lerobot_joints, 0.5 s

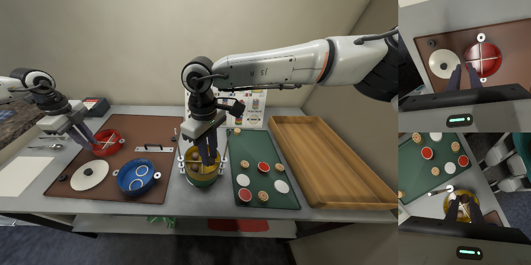R joints 107 12 -104 93 -68 88 28, 397 -34 139, -12 -13 -98, -76 65 0, 28. L joints 104 63 -111 82 -82 83 -76, 495 435 92, 0 0 -100, 100 -7 0, 22. Torso joints 382. Base. Head 0 45. Camera 152 0 503, 71 0 -71, 0 -100 0
{"right_j1.pos": 107.3, "right_j2.pos": 11.9, "right_j3.pos": -103.7, "right_j4.pos": 93.1, "right_j5.pos": -68.4, "right_j6.pos": 88.3, "right_j7.pos": 27.9, "right_grip.pos": 22, "left_j1.pos": 103.9, "left_j2.pos": 62.6, "left_j3.pos": -111.0, "left_j4.pos": 82.1, "left_j5.pos": -82.3, "left_j6.pos": 82.6, "left_j7.pos": -76.0, "left_grip.pos": 17, "t1.pos": 381.9, "forward.pos": 0.0, "left.pos": 0.0, "turn_left.pos": 0.0, "pan.pos": -0.1, "tilt.pos": 45.0}

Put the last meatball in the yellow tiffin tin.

{"right_j1.pos": 104.4, "right_j2.pos": 11.4, "right_j3.pos": -105.7, "right_j4.pos": 93.3, "right_j5.pos": -71.2, "right_j6.pos": 85.4, "right_j7.pos": 28.5, "right_grip.pos": 21, "left_j1.pos": 103.9, "left_j2.pos": 62.6, "left_j3.pos": -111.0, "left_j4.pos": 82.0, "left_j5.pos": -82.3, "left_j6.pos": 82.6, "left_j7.pos": -76.1, "left_grip.pos": 17, "t1.pos": 381.9, "forward.pos": 0.0, "left.pos": 0.0, "turn_left.pos": 0.0, "pan.pos": -0.1, "tilt.pos": 45.0}
